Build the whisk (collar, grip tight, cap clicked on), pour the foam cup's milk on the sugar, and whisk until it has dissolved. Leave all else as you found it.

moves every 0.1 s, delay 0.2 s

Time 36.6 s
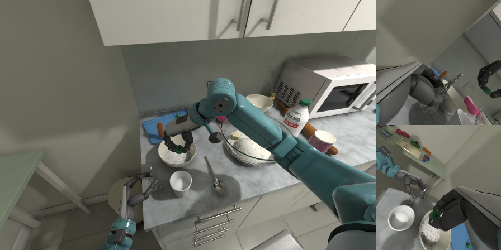C542 R486594324500600502400500506019t516529625i521562625m504563626e570585312 L468621315571497571571501429017t515471624i521441625m504437625e442618194 E478541

R456506476501479500500 L500505500
R469511483501486500500t500509498i499496499 L500503500
R485513491500494500500m500495498 L500502500
R496509497500498501500i499495499
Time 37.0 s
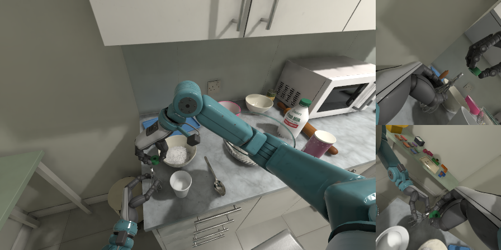C542 R471596316500600503402501481019t516529625i521562625m504563626e555585314 L468622316571497571571501429017t515471624i521441625m504437625e443618194 E478541

hold
hold
hold
hold
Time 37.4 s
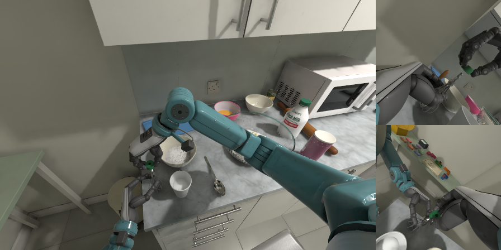C542 R470599315499600503402500479018t516529625i521562626m504563626e554586314 L468622315571497570571501429017t515471624i521441625m504437625e443618194 E478541

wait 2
L500501500
hold
L500501500
L500501500
hold
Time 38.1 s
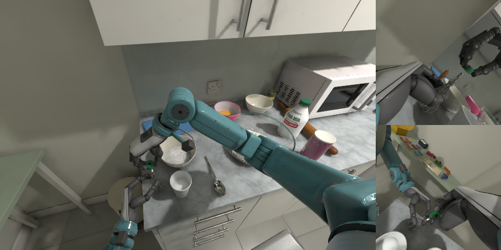C542 R470599315499600503402500479018t516529625i521562626m504563626e554586314 L468623316571497570571502429017t515471624i521441625m504437625e442618194 E478541

hold
hold
Rt499509497
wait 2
R500500501498500500500
R500500501496500500500
R500500501496500500500
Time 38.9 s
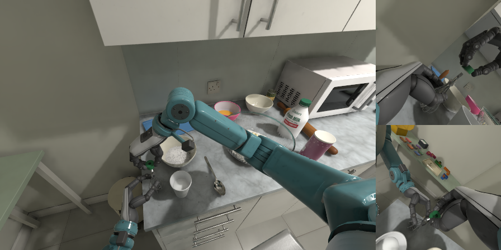C542 R470599315499600502402500479018t516529624i521562626m504563626e554586314 L468623316571497570571502429017t515471624i521441625m504437625e442618194 E478541

R500501501496500500500
R500502500
R500504500
R500505501
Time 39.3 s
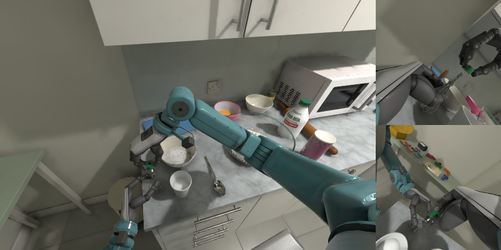C542 R470599315499600497402498479018t516529624i521562625m504563626e554586313 L468623315571497570571501429017t515471624i521441625m504437625e442618194 E478541

R500504501
R500502500
hold
hold
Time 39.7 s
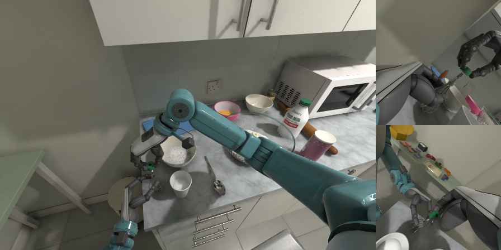C542 R470601315499600497402498479018t516529624i521562625m504563626e554587313 L468623315571497570571501429017t515471624i521441625m504437625e442618194 E478541

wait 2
R501501501
R501502501
R500503500
R500504500
R500505500
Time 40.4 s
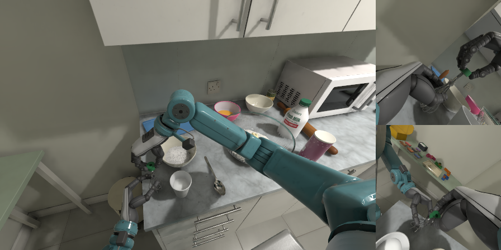C542 R470601316499600497402498479018t516529624i521562625m504563626e555587313 L468623315571497570571501429017t515471624i521441625m504437625e442618194 E478541

R500506500
R500506500
R500506500
R500506500
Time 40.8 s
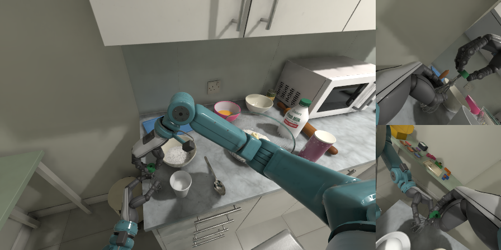C542 R470604316499600497402498479018t516529624i521562625m504563626e555588312 L468623315571497570571501429017t515471624i521441625m504437625e442618194 E478541

R500506500
R500506500
R500506500 Lt500476491i500514495
R500506500
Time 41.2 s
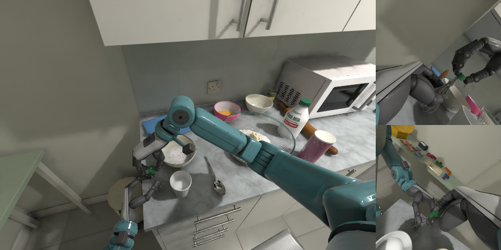C542 R470606315499600497402498479018t516529624i521562625m504563626e556589311 L468623315571497570571501429017t515471624i521441625m504437625e442618194 E478541

R500506500
R500505500
L499501500
hold
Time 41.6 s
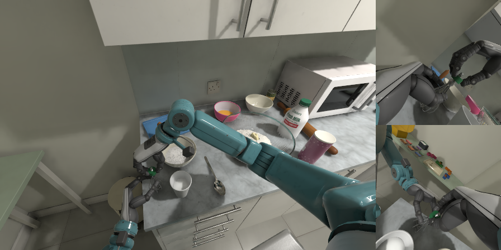C542 R470608315499600497402498479018t516529624i521562625m504563626e556590310 L468623315571497570571501429017t515471624i522441625m505437625e442618194 E478541

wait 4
Rt500504499i500498499m500498499
Rt499500500i500499500m500499500
Rt500499500i500501500m500501500
Rt500498500i500502500m500502500
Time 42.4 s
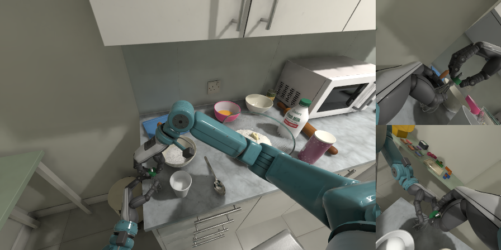C542 R470609315499600497402498479020t515528624i521562625m504563626e557590310 L468623316571497570571501429017t515471624i522441625m505437625e442618194 E478541

Rt500498500i500503500m500502500
Rt500497500i500503500m500503500
Rt500492500i500510500m500509500
Rt500489500i500512500m500512500
